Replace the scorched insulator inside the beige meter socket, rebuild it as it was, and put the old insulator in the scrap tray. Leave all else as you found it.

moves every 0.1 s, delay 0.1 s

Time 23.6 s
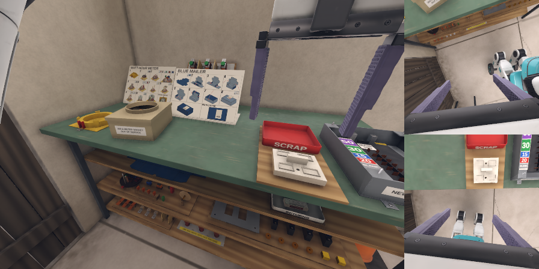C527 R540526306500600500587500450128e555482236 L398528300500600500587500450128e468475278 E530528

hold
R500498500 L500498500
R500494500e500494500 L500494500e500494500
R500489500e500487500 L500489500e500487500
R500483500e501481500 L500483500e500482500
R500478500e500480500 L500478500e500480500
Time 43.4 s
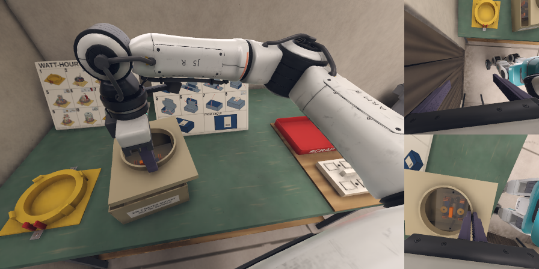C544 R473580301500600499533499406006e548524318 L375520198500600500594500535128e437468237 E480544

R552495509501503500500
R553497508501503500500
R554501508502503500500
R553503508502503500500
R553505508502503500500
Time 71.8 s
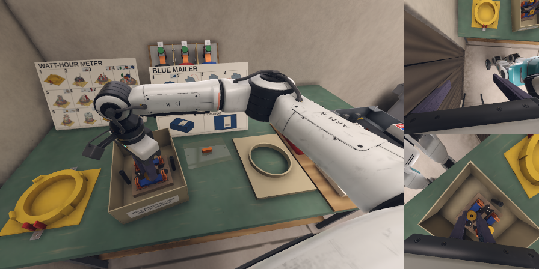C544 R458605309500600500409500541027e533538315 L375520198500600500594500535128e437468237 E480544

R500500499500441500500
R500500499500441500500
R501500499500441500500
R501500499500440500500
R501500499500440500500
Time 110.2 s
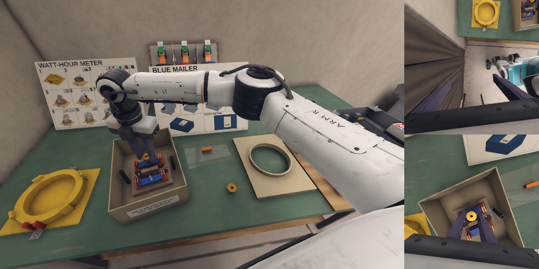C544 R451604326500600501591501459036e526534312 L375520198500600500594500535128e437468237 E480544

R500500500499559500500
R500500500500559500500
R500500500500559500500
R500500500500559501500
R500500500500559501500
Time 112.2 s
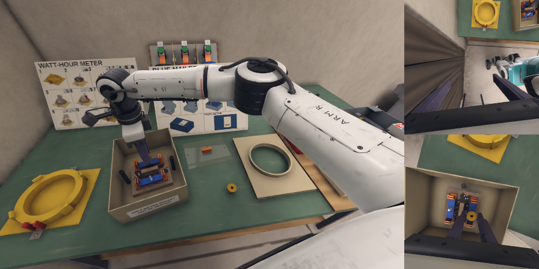C544 R451604326500600501462499593036e525531312 L375520198500600500594500535128e437468237 E480544

R500500500500492500465
R500500500500482500500
R500500500500465500500
R500500500500450500500
R500500500500443500500
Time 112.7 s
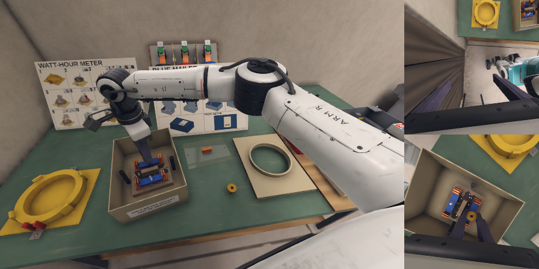C544 R451604326499600500422499563027e526532312 L375520198500600500594500534128e437468237 E480544

R500500500500441500500
R500500499500441500500
R500500499500441500500
R501500499501440500500
R501500500501440500500
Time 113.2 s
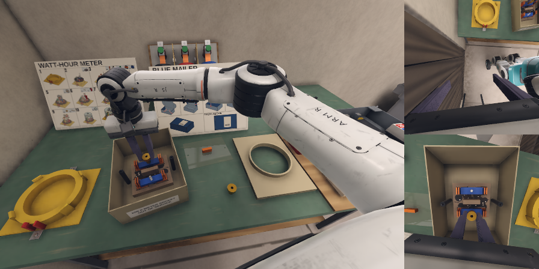C544 R451604326499600500410499457027e526533312 L375520198500600500594500535128e437468237 E480544

R501500500500441500500
R501500500500441499500
R501500500501441499500
R501500500500441500500
R501500500501441500500
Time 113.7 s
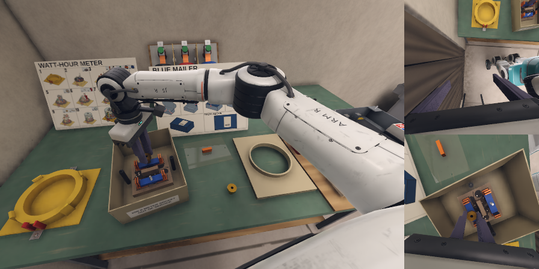C544 R451604326499600500499500400027e526534312 L375520198500600500594500535128e437468237 E480544

R501500500501441500500
R501500500501441499500
R501500500501441499500
R501500500501441500500
R501500500501441500500
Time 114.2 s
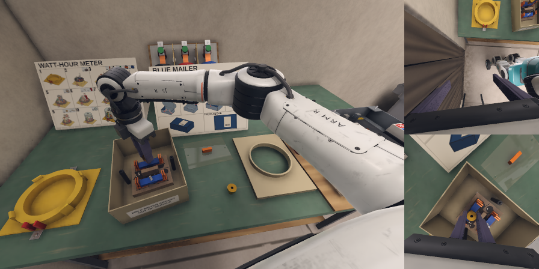C544 R451604326499600500590500456027e526534312 L375520198500600500594500535128e437468237 E480544

R501500500501441500500
R501500500501441500500
R501500500501441500500
R500500500501441500500
R500500500501441500500
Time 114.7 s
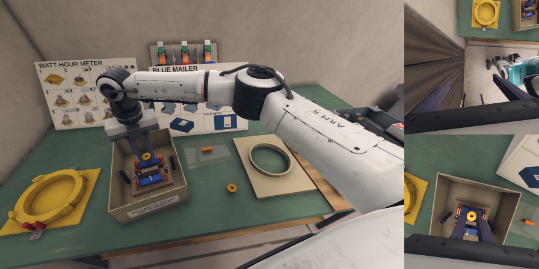C544 R451604326500600500579500561027e525534312 L375520198500600500594500535128e437468237 E480544

R500500500501445500500
R500500500501465500500
hold
R500500500500498500500
hold
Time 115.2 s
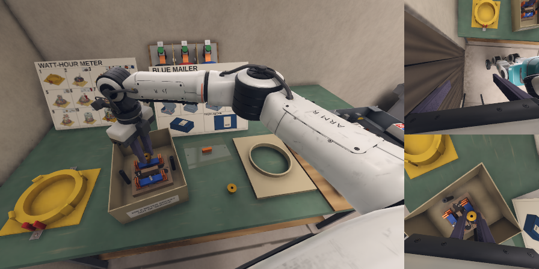C544 R451604326500600500537500593027e525535312 L375520198500600500594500535128e437468237 E480544

hold
R500500500500507500510
R500500500500517500509
R500500500500534500500
R500500500500549500500
R500500500500556500500
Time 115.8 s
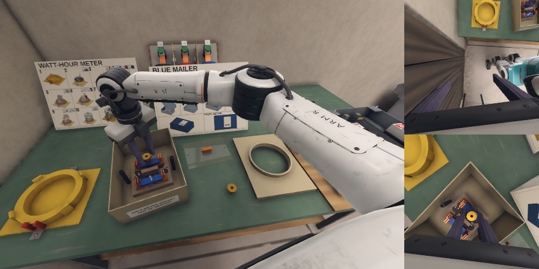C544 R451604326500600500569500573036e525535312 L375520198500600500594500535128e437468237 E480544

R500500500500557500500
R500500500500557500500
R500500500500557500500
R500500500500557501500
R500500500500557501500
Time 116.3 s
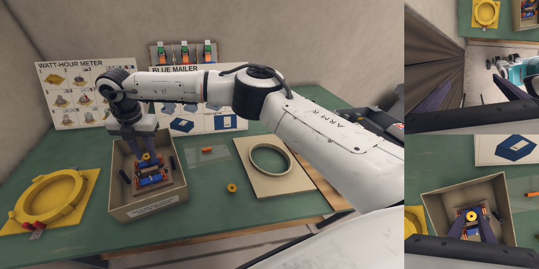C544 R451604326500600500596500474036e525534312 L375520198500600500594500535128e437468237 E480544

R500500501499557500500
R500500500499557500500
R500500500500557500500
R500500500500557500500
R500500500500557501500
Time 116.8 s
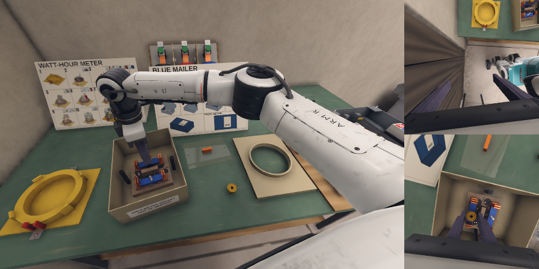C544 R451604326500600500522500402036e525534312 L375520198500600500594500535128e437468237 E480544

R500500500500557500500
R500499500500557500500
R500500500500557500500
R500500500500557500500
R500500500500557500500
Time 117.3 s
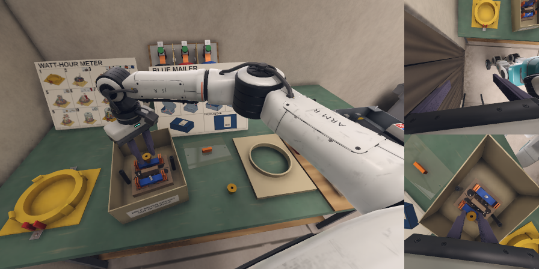C544 R451604326500600500424500435036e525533312 L375520198500600500594500535128e437468237 E480544

R500500500500556500500
R500500500500556501500
R500500500500557501500
R500500500499557500500
R500500500499557500500e498494499
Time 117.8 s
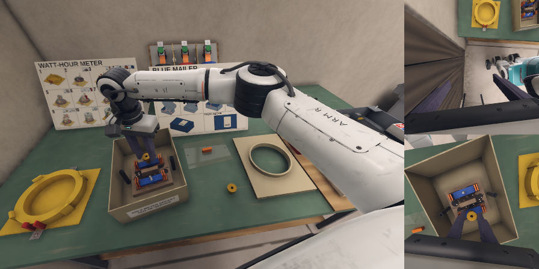C544 R451604326499600500407499536036e526533312 L375520198500600500594500535128e437468237 E480544

R500500500500557500500
R500500500500557500500
R500500500499553500500
R500500500499533500500
R500500500500512500500
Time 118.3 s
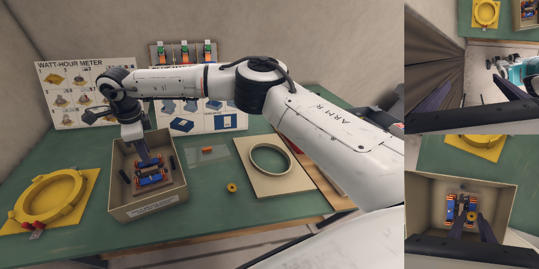C544 R451604326499600500481500598036e525530312 L375520198500600500594500535128e437468237 E480544

hold
hold
R500500500500492500464
R500500500500482500500
R500500500500466500500
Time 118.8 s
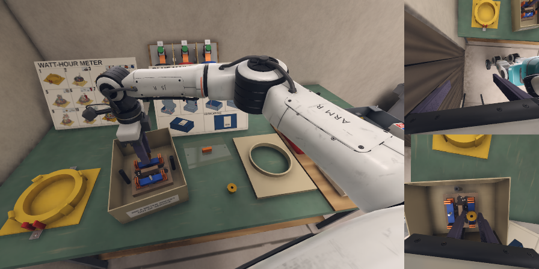C544 R451604326499600500477500597036e525531312 L375520198500600500594500535128e437468237 E480544

R500500500500451500500
R500500500500445500500
R500500500501443500500
R500499500501443500500
R500499500500443500500
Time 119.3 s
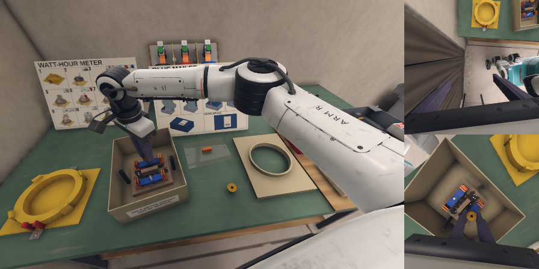C544 R451603326499600500408499538028e525532312 L375520198500600500594500535128e437468237 E480544

R500499500500443500500
R501499500501443500500
R501499500501443500500
R501499500500443500500
R501498500500443499500
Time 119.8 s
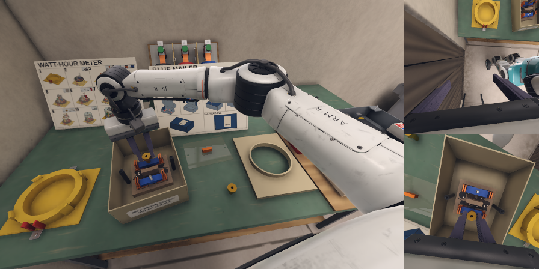C544 R451603326499600500423499437028e526533312 L375520198500600500594500535128e437468237 E480544

R501498500501443499500
R501498500501443500500
R501498500500444500500
R501498500501444500500
R501498500501443500500
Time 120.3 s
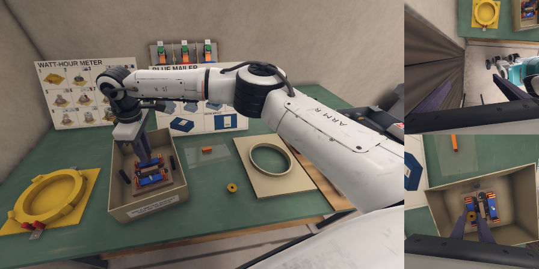C544 R451603326499600500519500402028e526533312 L375520198500600500594500535128e437468237 E480544

R501498500501443499500
R501498500501443499500
R501497500500443500500
R501497500500443500500
R501497500501443500500
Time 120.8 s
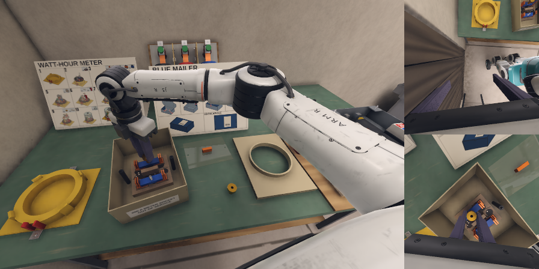C544 R451603326499600500596500471028e526534312 L375520198500600500594500535128e437468237 E480544

R501497500501443500500
R501497500500443500500
R500497500500443500500
R500499500501443499500
R500500500501447499500
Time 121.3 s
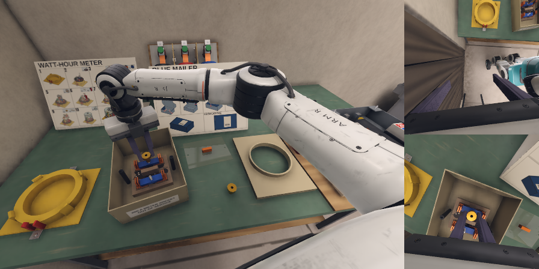C544 R451602326499600500571501571028e526534312 L375520198500600500594500535128e437468237 E480544

R500500500500467500500
hold
hold
hold
R500493500
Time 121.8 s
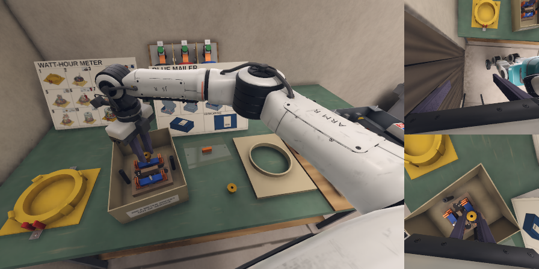C544 R451602326499600500538500593028e526534312 L375520198500600500594500535128e437468237 E480544

R502484499500502500500
R510475494500509500500
R520470489500515500500
R530471485500519500500
R538476481499520499500
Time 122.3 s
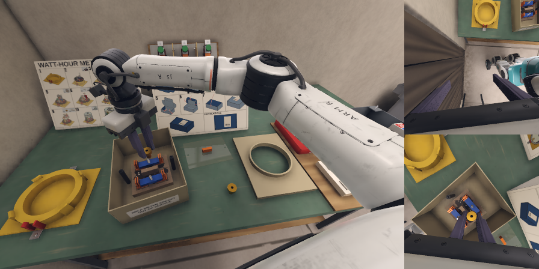C544 R457591323499600501552500585028e535527315 L375520198500600500594500535128e437468237 E480544

R542482478499521499500
R544487477499521499500
R544493477499521499500
R545498476499521499500
R545506477499521499500e542499500
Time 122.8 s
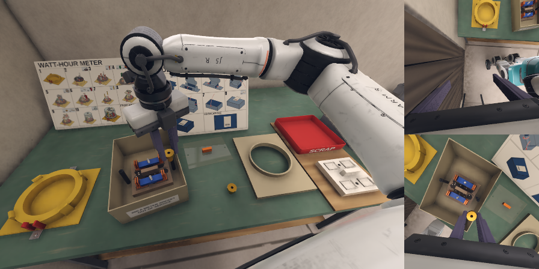C544 R481583311499600501581500558028e558524318 L375520198500600500594500535128e437468237 E480544

R544513477499521499500e540501498
R540522479499521499500
R534531482499521500500
R526539486499521500500
R518543490499520500500
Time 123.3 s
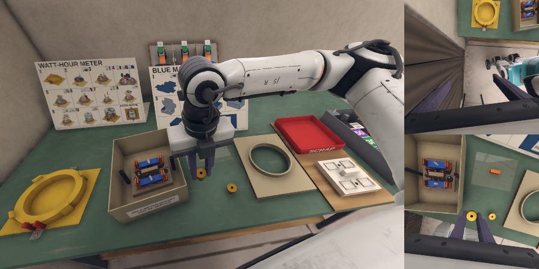C544 R502595300499600501598500522028e576529317 L375520198500600500594500534128e437468237 E480544

R510541495499517499500
R505535498500513500500
R501525500
R500515499500502500500
R500506500
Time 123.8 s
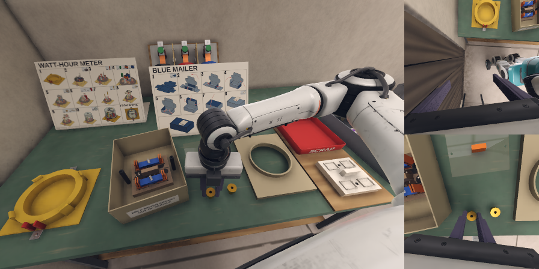C544 R506614298500600500600500499028e578538316 L375520198500600500594500535128e437468237 E480544

hold
hold
R500500500
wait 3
R500500500500500500510
R500500500500500500506
hold
hold
